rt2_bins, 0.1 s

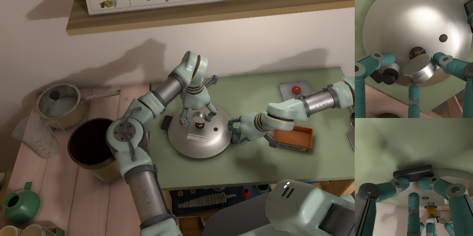R 493 -95 40, 46 32 -83, -16 95 28, 18, tips 0 -16 146, 15 9 147, -15 9 147. L 570 17 96, 0 0 -100, -60 -80 0, 63, tips 0 40 147, 34 -20 146, -34 -20 147. Base. Camera -18 187 962, 57 -10 -82, -31 -95 -10

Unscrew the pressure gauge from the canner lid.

0 128 128 128 128 128 128 221 128 128 128 128 128 128 128 128 128 128 128 128 128 128 128 150 128 128 128 127 128 128 129 129 128 128 128 128
